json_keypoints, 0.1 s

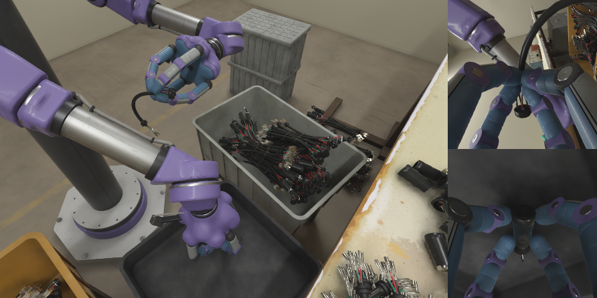R 632 -97 549, 11 5 -99, 24 97 8, 34, tips 0 -29 178, 31 1 178, 2 25 178, -25 -1 177. L 439 29 859, -14 -99 0, -51 8 -86, 3, tips 0 10 176, 12 -1 177, 2 -13 178, -11 0 176. Camera 754 -312 1195, -28 58 -76, 91 42 0
{"right": {"points": [618.6, -104.0, 668.4, 625.0, -123.7, 547.2, 638.2, -71.2, 551.5], "thumb": [0.0, -29.1, 178.1], "index": [31.0, 1.4, 177.8], "middle": [1.5, 24.8, 177.7], "ring": [-24.9, -1.0, 177.4]}, "left": {"points": [456.6, 148.2, 859.4, 433.3, 30.3, 849.4, 445.1, 28.6, 869.1], "thumb": [0.0, 9.6, 176.4], "index": [12.3, -0.8, 176.5], "middle": [2.2, -13.0, 177.6], "ring": [-11.5, -0.1, 176.0]}}

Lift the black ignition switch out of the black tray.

{"right": {"points": [615.2, -116.9, 666.3, 618.4, -132.0, 545.7, 628.1, -94.0, 547.5], "thumb": [0.0, -24.7, 176.3], "index": [24.9, -2.3, 175.5], "middle": [-1.6, 18.5, 174.8], "ring": [-19.9, 2.4, 175.4]}, "left": {"points": [456.7, 148.1, 859.3, 434.2, 30.1, 850.6, 444.4, 28.6, 867.8], "thumb": [7.0, -7.4, 165.3], "index": [-21.7, 10.3, 148.5], "middle": [-14.9, 27.9, 140.6], "ring": [19.5, -17.1, 151.0]}}
